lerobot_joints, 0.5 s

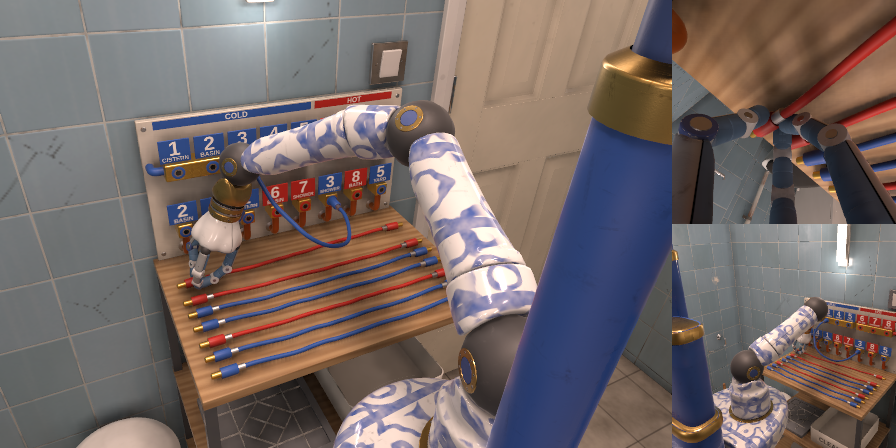R joints 22 62 55 81 -37 50 -161, 621 171 27, 7 34 -94, -97 -21 -15, 6, tips 0 -24 145, 3 1 145, -6 2 148. Torso joints 461. Base. Camera -172 389 675, 70 -46 -54, -52 -85 4
{"j1.pos": 22.3, "j2.pos": 62.1, "j3.pos": 54.9, "j4.pos": 80.6, "j5.pos": -37.1, "j6.pos": 49.7, "j7.pos": -161.3, "grip.pos": 5, "thumb_x.pos": 0.0, "thumb_y.pos": -23.9, "thumb_z.pos": 145.0, "index_x.pos": 3.2, "index_y.pos": 1.1, "index_z.pos": 145.5, "middle_x.pos": -6.3, "middle_y.pos": 1.7, "middle_z.pos": 147.5, "t1.pos": 461.2, "forward.pos": 0.0, "left.pos": 0.0, "turn_left.pos": 0.0}

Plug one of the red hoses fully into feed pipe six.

{"j1.pos": 23.1, "j2.pos": 59.9, "j3.pos": 56.0, "j4.pos": 81.6, "j5.pos": -36.1, "j6.pos": 50.9, "j7.pos": -160.8, "grip.pos": 16, "thumb_x.pos": 0.0, "thumb_y.pos": -3.9, "thumb_z.pos": 136.0, "index_x.pos": -23.3, "index_y.pos": -13.4, "index_z.pos": 123.0, "middle_x.pos": 24.7, "middle_y.pos": -14.3, "middle_z.pos": 122.0, "t1.pos": 461.3, "forward.pos": 0.0, "left.pos": 0.0, "turn_left.pos": 0.0}
